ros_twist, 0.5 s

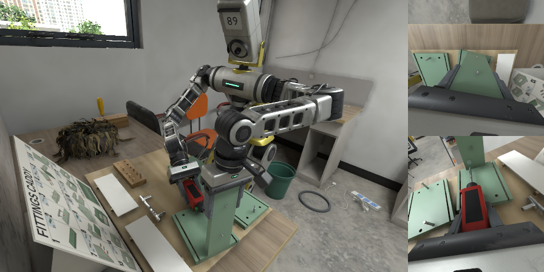R 485 165 42, 22 80 -56, 96 -28 -1, 42. L 551 334 171, 1 0 -100, 96 -27 1, 70. Base. Camera 861 543 533, -66 -61 -43, -70 71 6

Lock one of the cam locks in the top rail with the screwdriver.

right_twist: {linear: {x: 0.006, y: 0.015, z: 0.006}, angular: {x: 0.00, y: 0.00, z: 0.00}}
right_gripper: {position: 0.032}
left_twist: {linear: {x: 0.000, y: 0.000, z: 0.000}, angular: {x: 0.00, y: 0.00, z: 0.00}}
left_gripper: {position: 0.060}
cmd_vel: {linear: {x: 0.000, y: 0.000}, angular: {z: 0.000}}
